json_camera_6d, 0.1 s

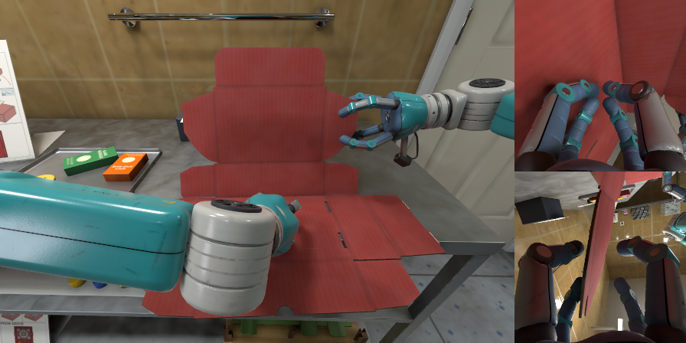R 163 -90 404, -97 10 21, -23 -36 -91, 51, tips 0 -32 123, 32 0 123, 0 32 124, -32 0 123. L 37 79 376, 28 8 96, -53 -82 22, 10, tips 0 13 123, 10 0 122, 0 -11 122, -13 0 123. Base. Head 0 34. Camera 1056, 0 -83 -56
{"right": {"position": [0.163, -0.090, 0.404], "rotation": [0.018, 0.929, -0.369, -0.231, -0.356, -0.906], "gripper": 0.051, "thumb": [0.000, -0.032, 0.123], "index": [0.032, 0.000, 0.123], "middle": [0.000, 0.032, 0.124], "ring": [-0.032, 0.000, 0.123]}, "left": {"position": [0.037, 0.079, 0.376], "rotation": [-0.804, 0.564, 0.188, -0.526, -0.822, 0.219], "gripper": 0.010, "thumb": [0.000, 0.013, 0.123], "index": [0.010, 0.000, 0.122], "middle": [0.000, -0.011, 0.122], "ring": [-0.013, 0.000, 0.123]}, "base": [0.000, 0.000, 0.000], "head": [-0.001, 0.600]}

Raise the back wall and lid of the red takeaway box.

{"right": {"position": [0.164, -0.080, 0.379], "rotation": [0.141, 0.964, -0.224, -0.240, -0.186, -0.953], "gripper": 0.050, "thumb": [0.000, -0.031, 0.123], "index": [0.033, 0.000, 0.123], "middle": [0.000, 0.033, 0.123], "ring": [-0.029, 0.000, 0.123]}, "left": {"position": [0.035, 0.090, 0.382], "rotation": [-0.806, 0.565, 0.179, -0.526, -0.821, 0.221], "gripper": 0.033, "thumb": [0.000, 0.013, 0.123], "index": [0.036, 0.000, 0.128], "middle": [0.000, -0.033, 0.128], "ring": [-0.013, 0.000, 0.123]}, "base": [0.000, 0.000, 0.001], "head": [-0.001, 0.600]}
